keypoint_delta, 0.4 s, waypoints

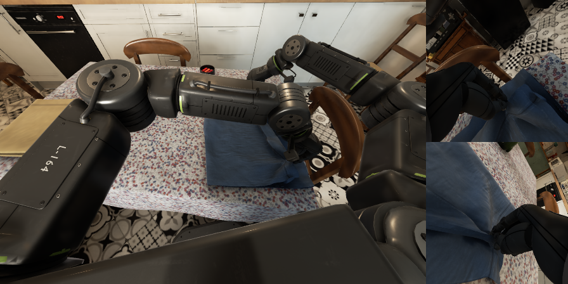R 165 366 519, 3 98 20, -99 0 16, 0, tips 13 51 97, 19 49 106, 4 37 100, -10 40 102, -24 41 92. L 232 357 192, -1 100 0, -100 -1 1, 0, tips 12 -31 103, 18 -41 105, 3 -39 105, -11 -38 102, -23 -40 92. Base. Head -11 54. Camera 376, 0 82 58, 100 0 0

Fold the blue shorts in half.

R503510499499500500499500500t504516487i497476488m500497500r500500500l500500500 L505518499500499500500499500t506464478i497523487m502512493r500500500l500500500 B500500500
